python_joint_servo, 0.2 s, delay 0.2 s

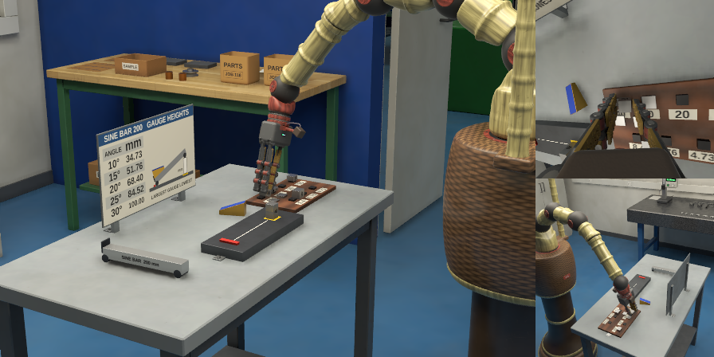R joints 5 60 22 56 26 47 -24, 761 33 43, -1 32 -95, 1 -95 -32, 31. Torso joints 417. Camera -655 1822 777, 59 -75 -30, -79 -62 0
arm.servo_j([0.080, 1.042, 0.388, 0.981, 0.460, 0.814, -0.423])
arm.gripper.move(0.031)
torso.move(0.417)

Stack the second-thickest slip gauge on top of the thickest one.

arm.servo_j([0.080, 1.043, 0.387, 0.979, 0.458, 0.816, -0.421])
arm.gripper.move(0.015)
